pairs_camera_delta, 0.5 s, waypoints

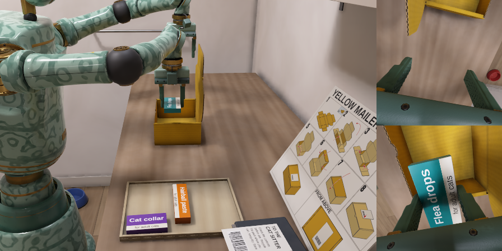R -53 -74 1190, 0 93 38, 100 -2 5, 54. L -29 -282 1417, -1 91 41, -100 0 -4, 85. Base. Camera 542, 1 -92 -40

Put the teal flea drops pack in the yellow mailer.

R: position x=-1 y=-10 z=+79 rotation rx=+0.2 ry=-2.1 rz=-1.1 grip=-3 | L: position x=+0 y=+0 z=+0 | base forward=+0 left=+0 turn_left=+0.0
